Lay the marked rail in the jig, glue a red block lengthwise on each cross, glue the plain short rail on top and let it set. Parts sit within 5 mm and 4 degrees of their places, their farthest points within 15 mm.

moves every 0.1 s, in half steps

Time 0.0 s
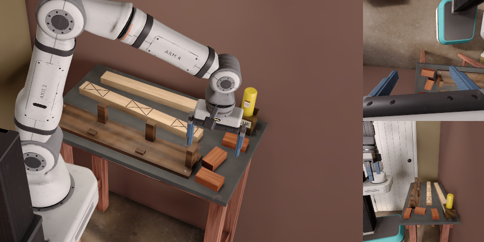C543 R537743486500600500403500525110e451649484

R500500500500500500460
R497504508500498500460
R492510521500494500460
R480522543500486500460
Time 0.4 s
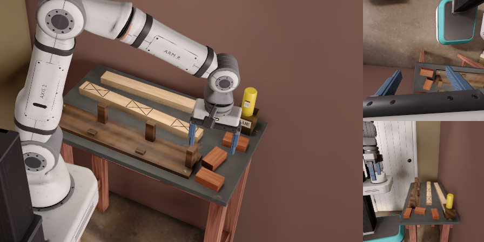C543 R536744489500600500402500522089e451649485

R470532563500478500468
R463540580500474500500
R460544590500470500500
R459546594500468500500
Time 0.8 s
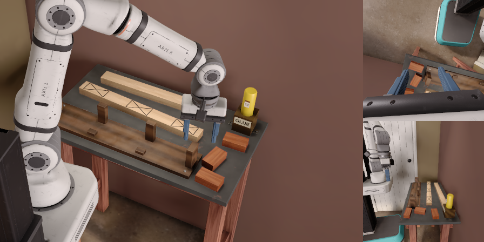C543 R528753505500600500400500503062e449649488

R457548595502468501500
R457548595502470501500
R457550595502470501500
R458550596501468498500
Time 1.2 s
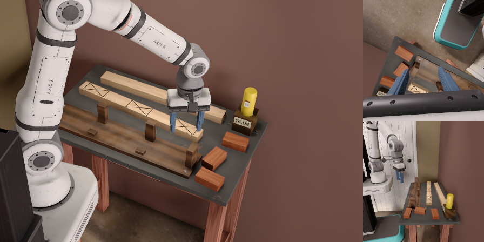C543 R520763524500600499402499482062e450649493

R458550596501468498500
R457548595502468501500
R458550593502468501500
R458550593502468501500
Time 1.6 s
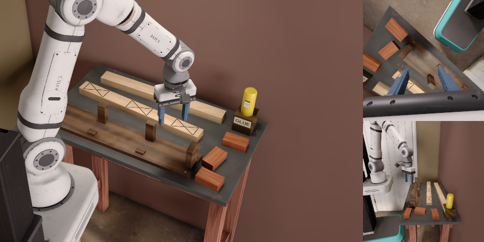C543 R511773542500600500408500460062e454651501

R458550596500470500500
R458550596500470500500
R458552596502470501500
R458552593503468500500
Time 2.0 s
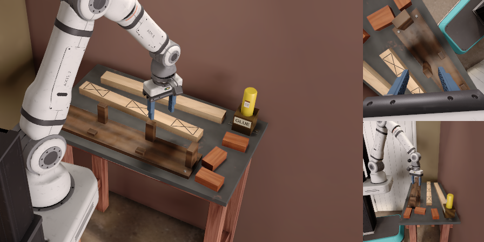C543 R502783561500600499419499442062e458656514

R459550594503468500500
R458550593502468501500
R458552593502470501500
R459554592500470500500
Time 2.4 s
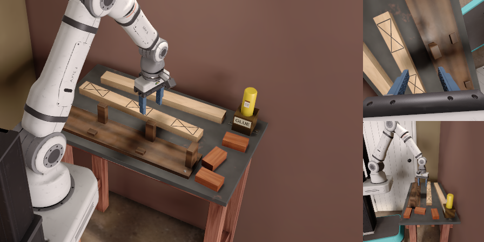C543 R494793580500600500433500426062e460663529

R459554592500470500500
R461554588502470501500
R466552579502474501500
R472544561503480500500
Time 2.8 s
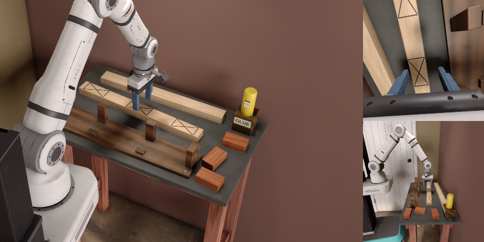C543 R486804597500600499449499414062e460672543

R482534541501486498500
R489520522
R498508509502498501500
hold
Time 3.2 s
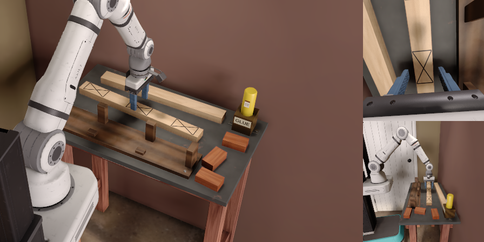C543 R484808601500600500453500412062e459677549

R501500498
hold
R498502499
R498510499
R497524500
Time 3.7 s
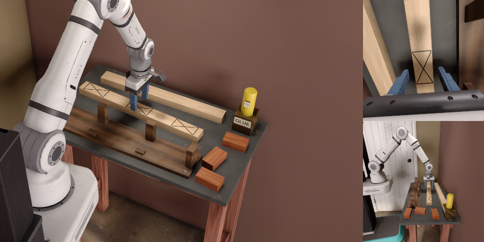C543 R484808601500600500453500412062e459677549

R499538502
R499542502
R500536500
R500524500500500500476
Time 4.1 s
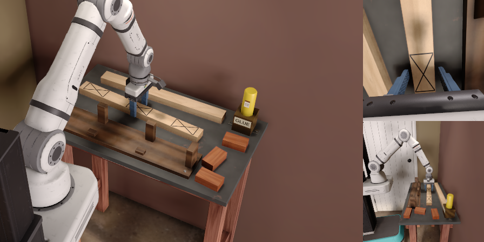C543 R484816601500600500453500412062e461682553

R500514500
R500506500
hold
hold
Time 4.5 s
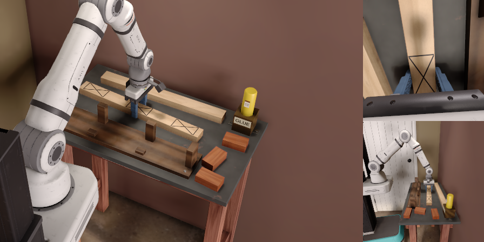C543 R484818601500600500453500412046e461683554

hold
hold
R500484500
R500468497500500500490
R498442493
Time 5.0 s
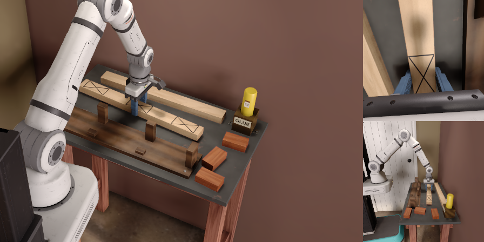C543 R484814601500600500453500412045e461681552

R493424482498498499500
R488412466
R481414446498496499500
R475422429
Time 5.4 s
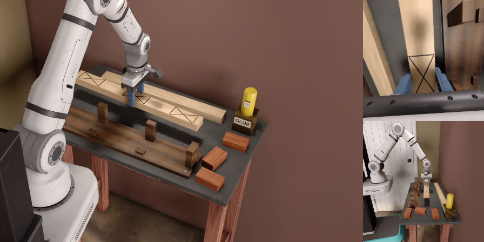C543 R481798593501600499455500411045e456670542

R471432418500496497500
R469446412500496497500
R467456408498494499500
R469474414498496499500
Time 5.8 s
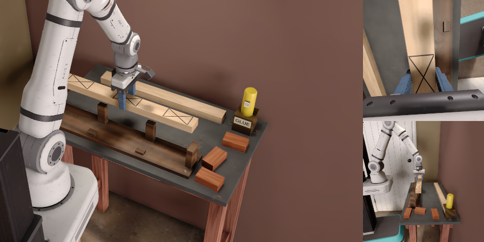C543 R475788575502600499458500409045e449658526

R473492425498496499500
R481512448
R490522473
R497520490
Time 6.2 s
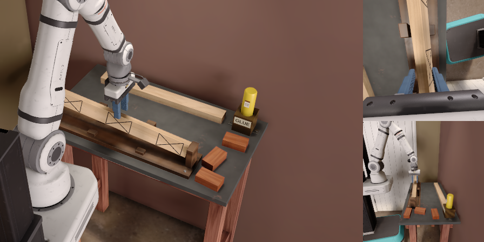C543 R472790566503600499459500409035e446655520

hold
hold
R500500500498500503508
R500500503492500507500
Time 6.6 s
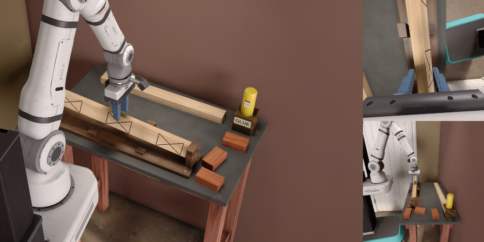C543 R472791566501600498459499409042e447655521

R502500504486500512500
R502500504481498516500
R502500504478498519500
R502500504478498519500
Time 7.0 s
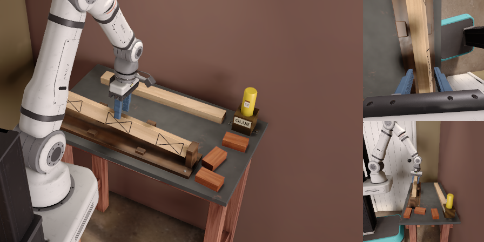C543 R472791567490598485461482410043e450658526

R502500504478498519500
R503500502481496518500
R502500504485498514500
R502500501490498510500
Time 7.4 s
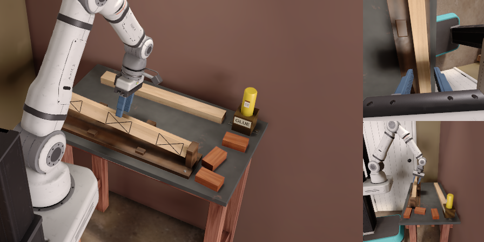C543 R472791568480594473465467412043e455663532

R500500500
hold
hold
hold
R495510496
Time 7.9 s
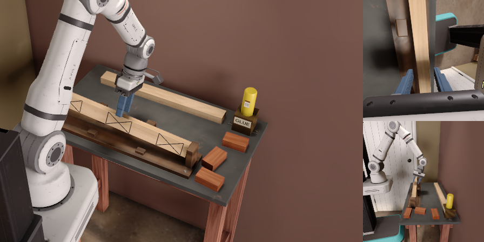C543 R473791568479594472466466412043e456664534

R493522492
R492528491
R493526492500500500477
R496516495
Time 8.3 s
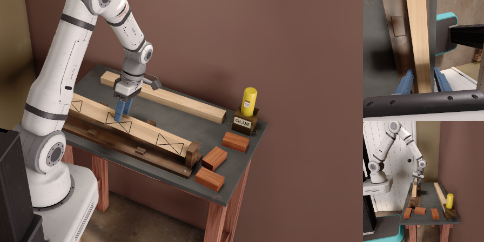C543 R471796566479593471466466412043e457666536

hold
hold
R498500499
hold
hold
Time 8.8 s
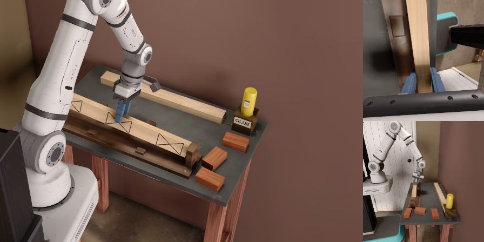C543 R471797566479594472466466412027e457666536

hold
R498500499500500500490
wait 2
R498486499498500496500
R498472499496500495500
R500450500494500491500
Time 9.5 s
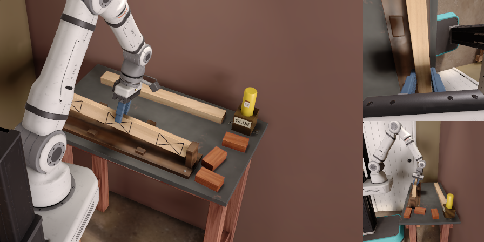C543 R471797566480594472466467412027e456665535

R500428503492500491500
R496496495500500500500
R496506495503500502500
hold
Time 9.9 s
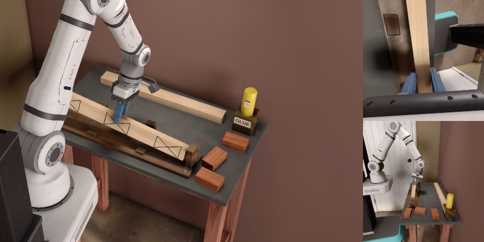C543 R471797565479594473466467412028e457665535

R506498505499500494500
hold
R501498498500500497518
R502500501
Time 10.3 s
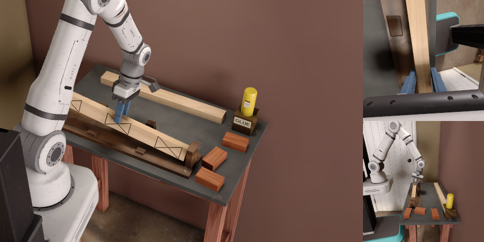C543 R471796565480594473465468412035e456665535

hold
hold
hold
hold
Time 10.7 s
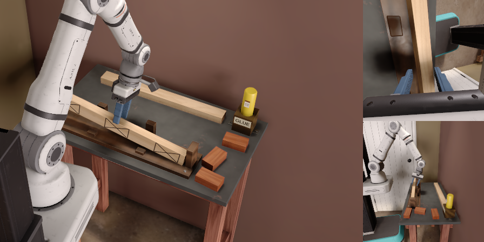C543 R471796566481594473465468412045e456665535

R498494499504500498500
R498488499510500497500
R495484496517502498500
R495486496524502495500
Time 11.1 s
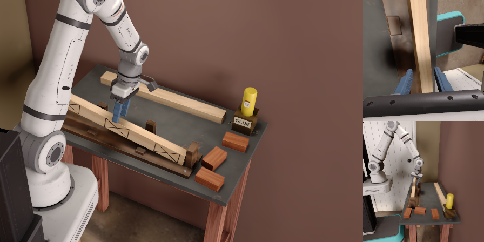C543 R470794565482596481464475410045e454662531

R495492496526504495500
R495496496528504493500
R495500496526504495500
R494502495524502495500
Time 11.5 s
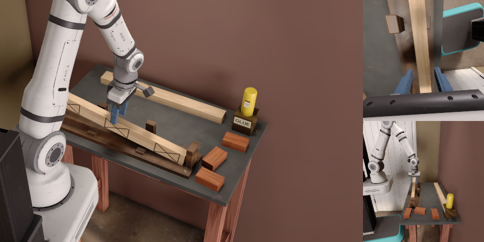C543 R469793565486599499461494408045e451657523

R494512498517502498500
R496522499510502497500
R496530502
R496528502
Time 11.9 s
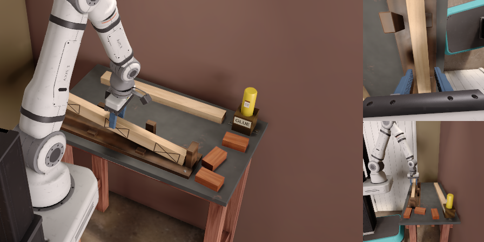C543 R468798565488599505460500408045e452658523

R497518500
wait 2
R500498500
hold
R500498500500500500475
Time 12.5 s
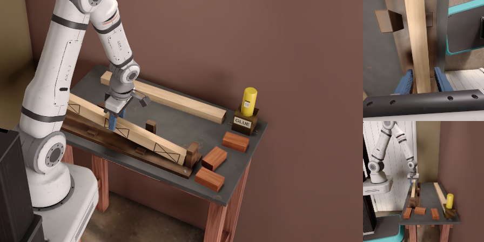C543 R468799565488599505460500408045e453659525

R499498502
hold
hold
hold
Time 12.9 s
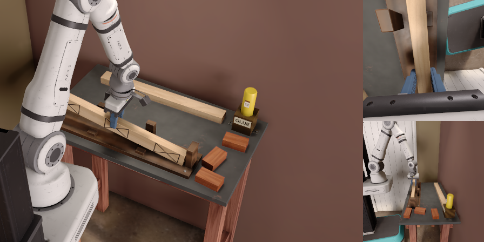C543 R468799565488599505460500408027e453659525

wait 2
R500498500502500501490
R500494500
R500488500502500504500
R500486500502500507500
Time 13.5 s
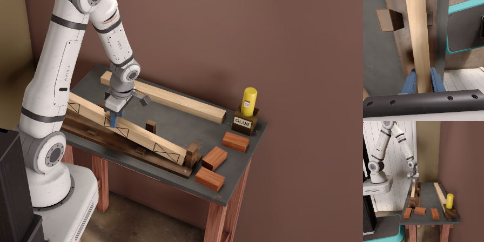C543 R468798565486599506460500408027e453658524

R501488498
hold
R500498500
hold
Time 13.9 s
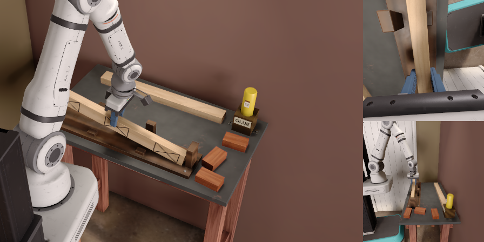C543 R468797565485599506460500408027e453658523

hold
R496482502500500500500
R492468504500500497500
R491460506
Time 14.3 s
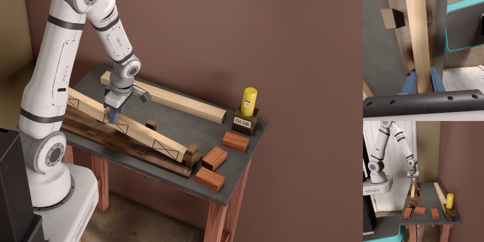C543 R467794565486599506460500408027e451656521

R492458504497498498500
R502448511492498501500
R508438519483498502500
R516440529475498504500
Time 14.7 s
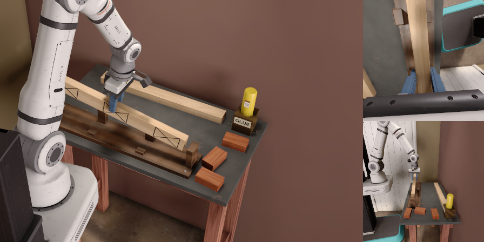C543 R467783568485599498461493408027e447654517

R521450538468496506500
R525466544463496510500
R525480546461498508500
R526496545461498508500
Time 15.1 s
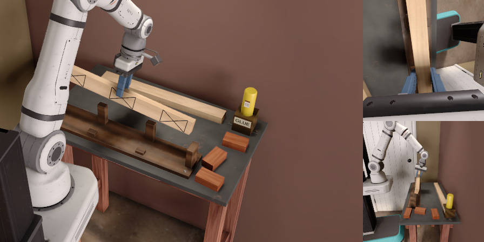C543 R472777577480594473464467413027e451659528

R524510545461498508500
R525530544461498508500
R524550545463500510500
R521572538466500509500
